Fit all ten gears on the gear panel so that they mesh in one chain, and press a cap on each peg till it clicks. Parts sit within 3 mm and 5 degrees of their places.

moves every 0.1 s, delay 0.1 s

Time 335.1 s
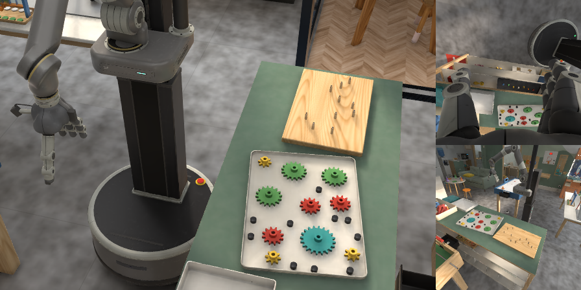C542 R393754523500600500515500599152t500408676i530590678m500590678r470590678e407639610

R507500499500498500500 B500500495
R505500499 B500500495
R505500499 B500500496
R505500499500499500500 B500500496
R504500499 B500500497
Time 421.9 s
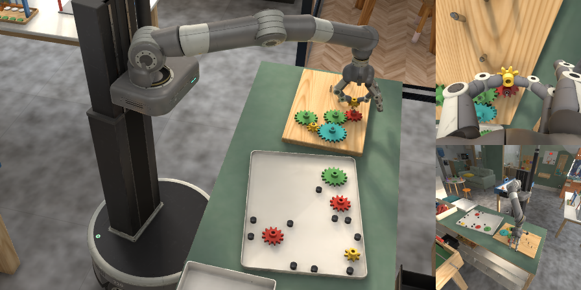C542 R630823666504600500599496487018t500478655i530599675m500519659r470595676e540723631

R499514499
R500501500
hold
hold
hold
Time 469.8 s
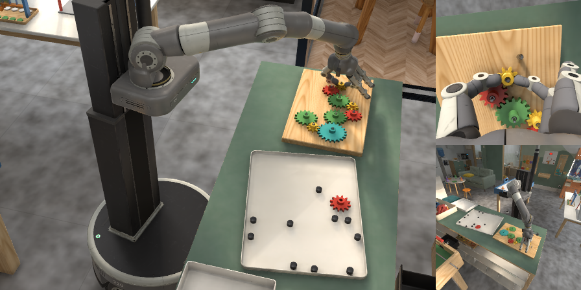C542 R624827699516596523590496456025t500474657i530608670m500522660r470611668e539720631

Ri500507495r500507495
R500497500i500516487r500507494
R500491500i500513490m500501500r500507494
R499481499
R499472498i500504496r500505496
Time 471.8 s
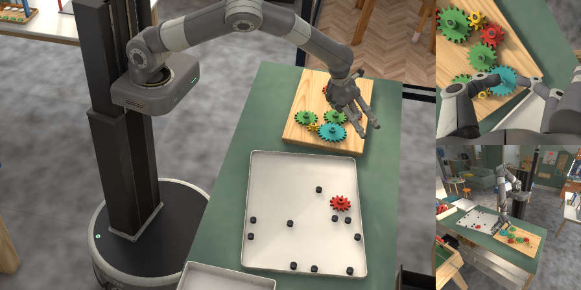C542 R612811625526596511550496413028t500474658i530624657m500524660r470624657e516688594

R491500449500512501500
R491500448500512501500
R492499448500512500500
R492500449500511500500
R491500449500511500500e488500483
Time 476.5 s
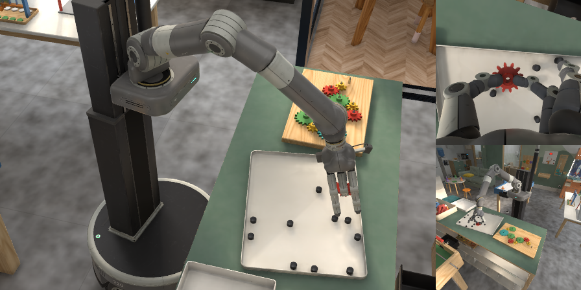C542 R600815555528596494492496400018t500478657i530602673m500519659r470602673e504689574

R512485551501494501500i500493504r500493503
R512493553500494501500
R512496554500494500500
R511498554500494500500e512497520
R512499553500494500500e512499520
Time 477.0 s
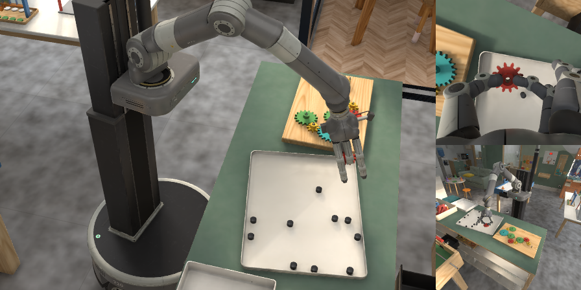C542 R607810584528596497504496400017t500478657i530595676m500519659r470596675e509684586

R512500554501494500500e513500521
R512500555500494500500e514500523
R511500554500494500500e514501523
R511500553500494500500e513503523
R512500553500494500500
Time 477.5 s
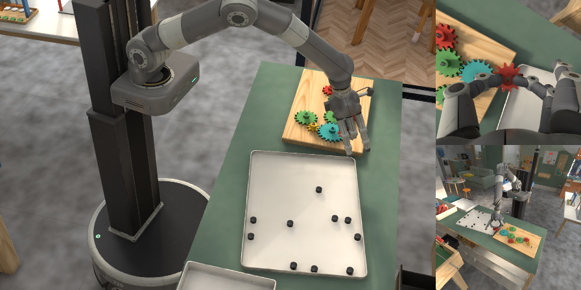C542 R614811613528596500515496401017t500478657i530595676m500519659r470596675e517685599

R512499554500494500500
R512499554501494500500
R511500553501494499500
R511500553500494499500e513510524
R512499554500494500500
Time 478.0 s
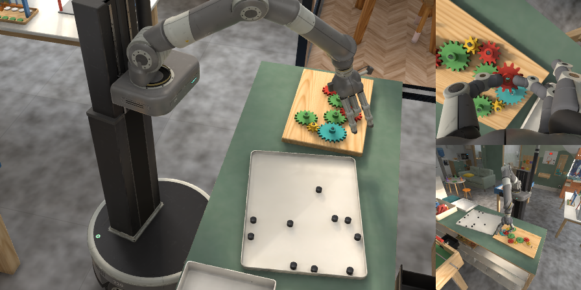C542 R620810643528596504526496404017t500478657i530595676m500519659r470596675e524689613

R512500554500494500500
R512500553500494499500
R511500553500494499500
R511499554500494500500
R511500554500494500500e512521528
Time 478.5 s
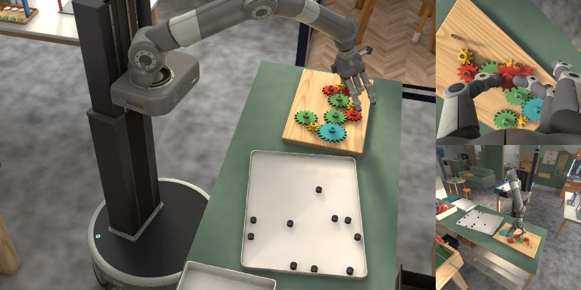C542 R627810673527596507537496407017t500478657i530595676m500519659r470596675e531697629

R512502553501494499500
R512504551501495499500
R510506549500495499500
R508509542500495499500
R507511532500496499500
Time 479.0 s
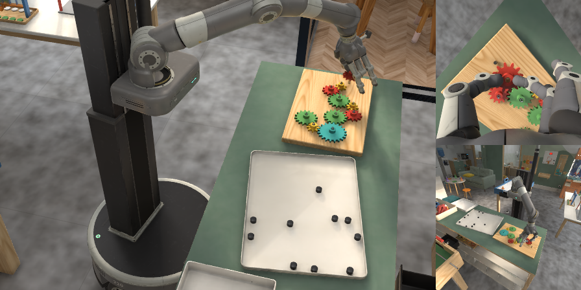C542 R633813700526596509547496412017t500478657i530595676m500519659r470596675e536712646

R505512519
R503512510
R501508504
hold
R500500499
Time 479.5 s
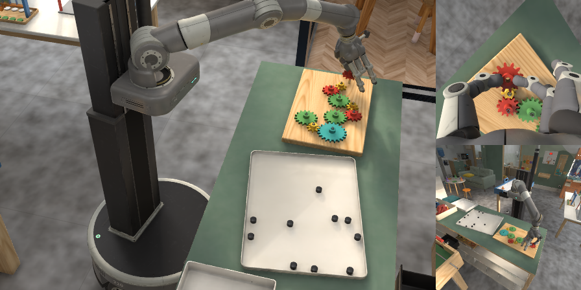C542 R635818706526596510548496412017t500478657i530595676m500519659r470595676e537718651

hold
hold
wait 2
Ri500506497m500493498r500506497
R500500500500499501500
hold
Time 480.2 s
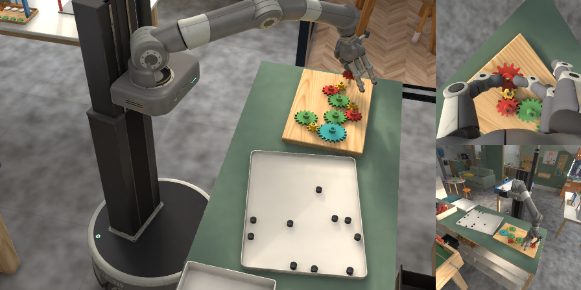C542 R635818706526596510548496412018t500478657i530597675m500519660r470598674e537719651

R500500500500500500500i500506497r500506497
Ri500506497m500493497r500506497
Ri500506497
Ri500505497r500505497
Ri500505497r500505497
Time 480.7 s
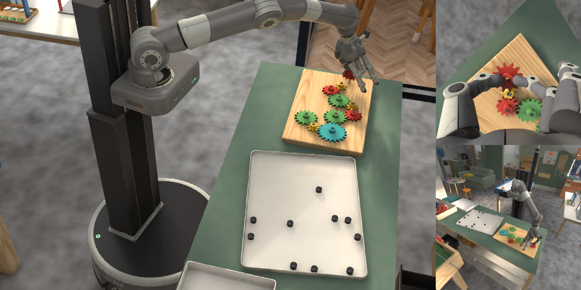C542 R635819706526596510549496413017t500478657i530607671m500519660r470606670e537719651

hold
hold
hold
R499503499500498500500
R499505499
R500506499500499500500
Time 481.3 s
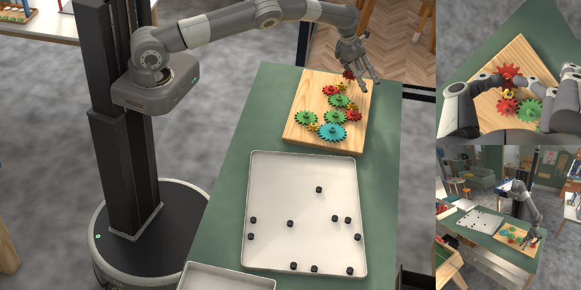C542 R634819706526596510550496413017t500478657i530610669m500519660r470610668e537719651

R500505500
R500505500
R500505500
R500505500
R500505500
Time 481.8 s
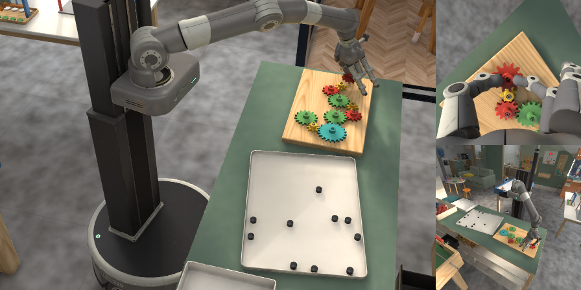C542 R634823706526596511550496414017t500478657i530610669m500519660r470610668e538721651

R500505500
R500505500
R500505500
R499506500
R499506500
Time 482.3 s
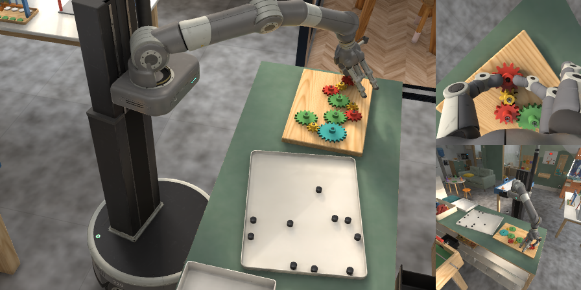C542 R635826706526596511550496414017t500478657i530610669m500519660r470610668e538723651

R500505500
R500504500
R500504500
hold
hold
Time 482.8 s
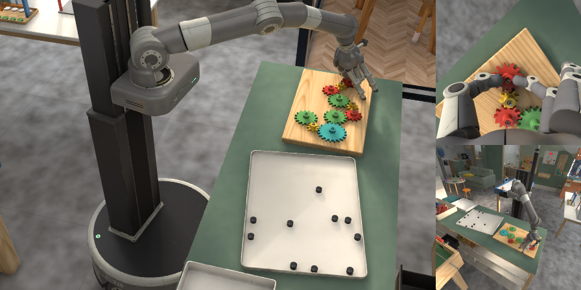C542 R635828706526596511550496414017t500478657i530610669m500518660r470610668e538724652

R500500499t500503499i500504497m500495498r500504497
R499498499t500501499i500501499m500498499r500501499
Rt500499500i500499500m500501500r500499500
R500499500t500498500m500502500
Rt500497500i500499501m500503500r500499501
Rt500496500m500503500
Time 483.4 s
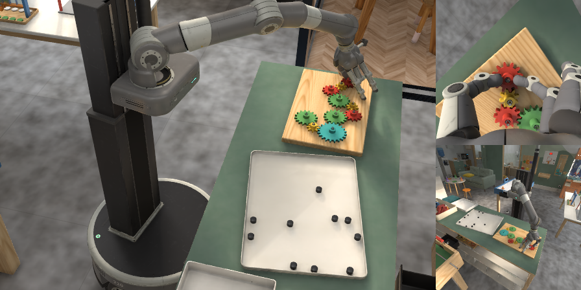C542 R634828706526596511550496414023t500475657i530610668m500521660r470610667e538724652

hold
Rt500499500i500505496m500503500r500506496
R500497500t500503500i500514489m500498499r500514490
R500491500t500505500i500510492m500494498r500509493
R499481499t500501500i500510492m500499499r500509493
R499471498t500502500i500502498m500497499r500501499e498483493
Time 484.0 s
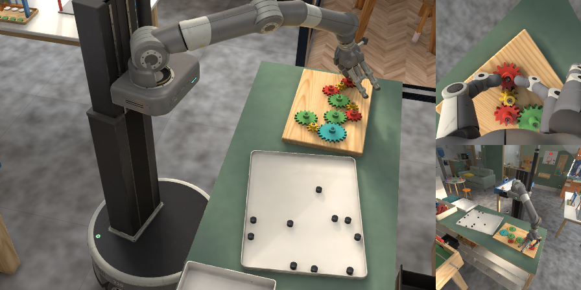C542 R634823706526596511550496414020t500477657i530622660m500520659r470620661e538721651

R494469490500502501500t500499500i500503497m500500501r500505496
R485474473500504501500t500502499i500499501m500496499r500502498
R478481460499506502500t500503499i500493505m500494498r500498502
R475488454499508502500t500501501i500501499m500501501r500502498
R474495453499508503500
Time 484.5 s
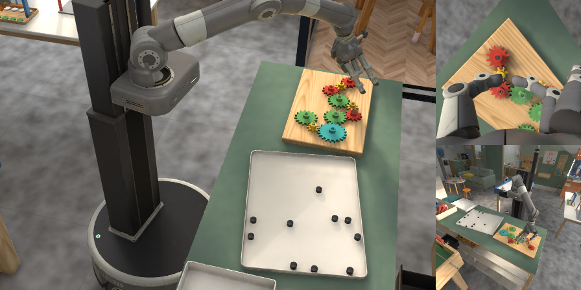C542 R626811691526596508542496410015t500478657i530619661m500516658r470622660e533701639

R473499452499508503500t500500501
R472499452499509503500e485474472
R472499452499508503500
R474500452499508503500
R474500453499508503500
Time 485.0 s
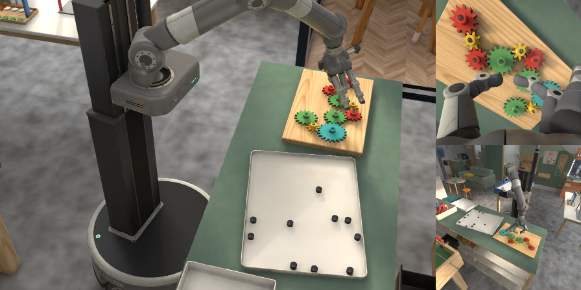C542 R611811664523597503528496404019t500478658i530624657m500520660r470625657e524686625

R473500453499508503500
R473500452500509503500
R474500452500508502500e483485477
R474500452499508502500e483486478
R473500453499508503500
